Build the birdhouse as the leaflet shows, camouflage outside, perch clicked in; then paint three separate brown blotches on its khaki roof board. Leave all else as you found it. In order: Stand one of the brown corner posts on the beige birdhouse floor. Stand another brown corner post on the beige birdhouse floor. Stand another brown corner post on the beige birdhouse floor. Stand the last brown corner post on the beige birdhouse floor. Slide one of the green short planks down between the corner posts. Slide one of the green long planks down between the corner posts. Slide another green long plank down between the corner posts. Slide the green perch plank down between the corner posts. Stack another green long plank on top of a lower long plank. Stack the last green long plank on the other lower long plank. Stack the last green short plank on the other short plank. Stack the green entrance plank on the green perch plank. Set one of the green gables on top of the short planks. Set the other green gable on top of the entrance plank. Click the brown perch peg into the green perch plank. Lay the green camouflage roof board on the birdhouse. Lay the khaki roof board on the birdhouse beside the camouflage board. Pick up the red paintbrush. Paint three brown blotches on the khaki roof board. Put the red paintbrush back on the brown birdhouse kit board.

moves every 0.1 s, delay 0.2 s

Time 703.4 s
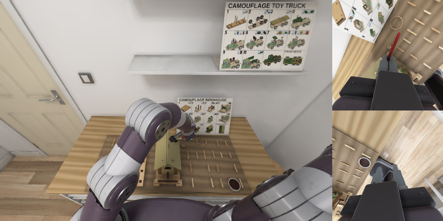C543 R633671292500600500567500426030e592559277 L531660363516590540537532413007e489559301

hold
L497501499
hold
L497501499500500501500
hold
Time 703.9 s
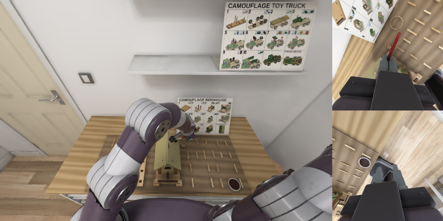C543 R633671292500600500567500426030e592559277 L531660363517590540537532413006e489559301

hold
L498501499
L498501498
L499502496
L499503494
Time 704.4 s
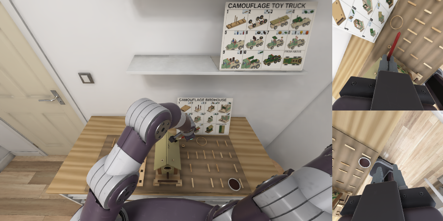C543 R633671292500600500567500426030e592559277 L530660363516590540537532413006e489559301

L500504493
L500504493
L500504493
L500503493
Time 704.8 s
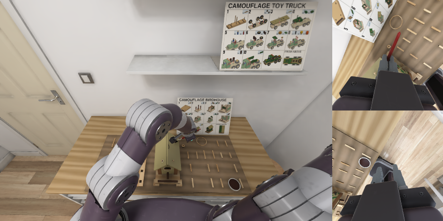C543 R633671292500600500567500426030e592559277 L531660362516590541536533413007e489559301

L500499493
L500495492
L498489487
L494486482
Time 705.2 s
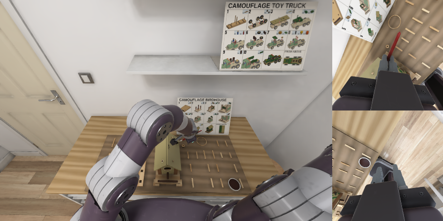C543 R633671292500600499567500426030e592559277 L532661359516590540536533413007e490559300

L489488480
L487492481
L489497486
L492502492
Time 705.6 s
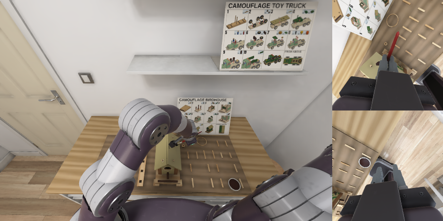C543 R633671292500600500567500426030e592559277 L530656353516590540537533413007e487554295

L495503497
L496503498
L498503496
L498503495
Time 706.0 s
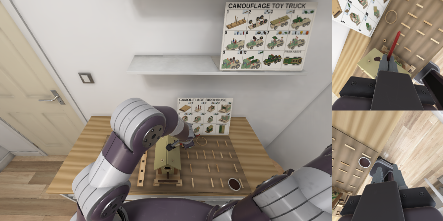C543 R633671292500600500567500426030e592559277 L527656349516590540537532413006e485552292

L498503494
L499503494
L500503494
L501502494
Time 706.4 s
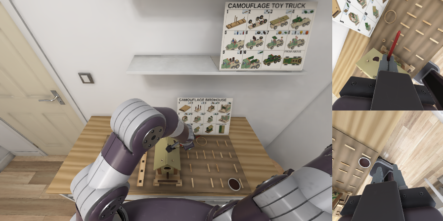C543 R633671292500600500567500426030e592559277 L527657348516590540537533413006e485552292

L502500493
L504498491
L506498486
L507500481
